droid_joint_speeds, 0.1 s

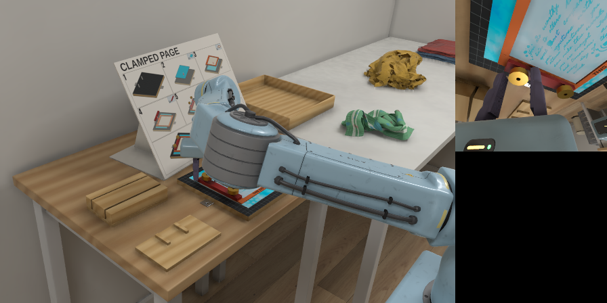R joints -37 79 -80 88 50 97 151, 641 -11 842, 1 0 -100, -77 -64 -1, 36. Torso joints 494. Camera 44 682 1383, 56 -69 -46, -76 -65 5

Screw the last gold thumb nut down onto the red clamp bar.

[0.19, -0.32, 0.50, -0.16, -0.23, -0.48, -1.81, 0.50, 0.000]
